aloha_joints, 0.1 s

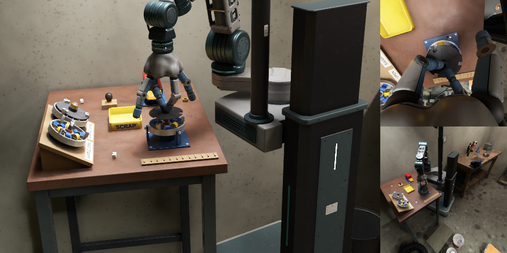R joints -47 -68 6 109 0 65 -75, 30 428 113, 0 0 -100, -99 -17 0, 7, tips 0 -13 155, 98 0 156, 0 13 155, -98 0 155. Torso joints 544. Base. Camera -1363 1110 714, 81 -44 -40, -49 -87 -3
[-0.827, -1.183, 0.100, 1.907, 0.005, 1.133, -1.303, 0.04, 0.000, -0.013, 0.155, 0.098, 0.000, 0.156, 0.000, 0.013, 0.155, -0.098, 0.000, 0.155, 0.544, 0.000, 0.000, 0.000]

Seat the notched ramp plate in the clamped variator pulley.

[-0.818, -1.193, 0.108, 1.905, 0.003, 1.127, -1.436, 0.00, 0.000, 0.000, 0.147, 0.098, 0.000, 0.156, 0.000, -0.007, 0.142, -0.098, 0.000, 0.156, 0.544, 0.000, 0.000, 0.000]
